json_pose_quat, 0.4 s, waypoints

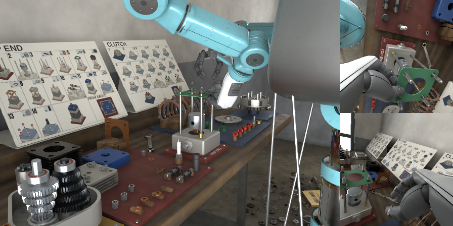R 516 -29 210, -32 39 -86, 52 84 19, 21, tips 15 29 125, 21 65 125, 4 65 125. L 375 90 176, 97 -21 -15, 14 -6 99, 0, tips 16 -43 124, 21 -52 125, 5 -52 125. Base. Camera -312 704 340, 80 -55 -23, -57 -82 -1
{"right": {"position": [0.516, -0.029, 0.210], "rotation": [0.213, -0.241, -0.934, -0.155], "gripper": 0.021, "thumb": [0.015, 0.029, 0.125], "index": [0.021, 0.065, 0.125], "middle": [0.004, 0.065, 0.125]}, "left": {"position": [0.375, 0.090, 0.176], "rotation": [0.503, 0.596, 0.466, 0.417], "gripper": 0.000, "thumb": [0.016, -0.043, 0.124], "index": [0.021, -0.052, 0.125], "middle": [0.005, -0.052, 0.125]}, "base": [0.000, 0.000, 0.000]}

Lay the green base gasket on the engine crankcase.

{"right": {"position": [0.516, -0.029, 0.211], "thumb": [0.016, 0.029, 0.124]}, "left": {"position": [0.375, 0.091, 0.118], "rotation": [0.504, 0.597, 0.465, 0.417], "thumb": [0.022, -0.087, 0.093], "index": [0.018, -0.019, 0.104], "middle": [0.005, -0.034, 0.114]}}
